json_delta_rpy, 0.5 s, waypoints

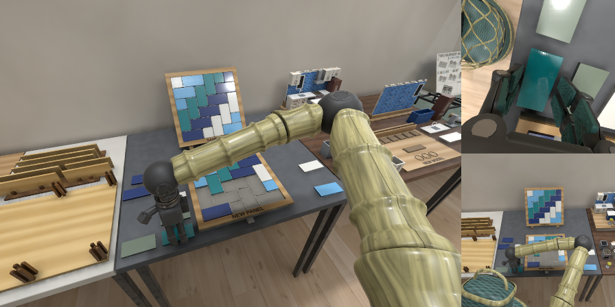R 516 72 29, 0 0 -100, 99 11 0, 56. Base. Camera 134 -18 623, 76 -16 -63, -21 -98 0

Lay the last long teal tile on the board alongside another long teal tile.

{"arm": {"position": {"x": -0.1, "y": 0.2, "z": -6.8}, "rotation": {"roll": 0.1, "pitch": 0.0, "yaw": 0.0}}}
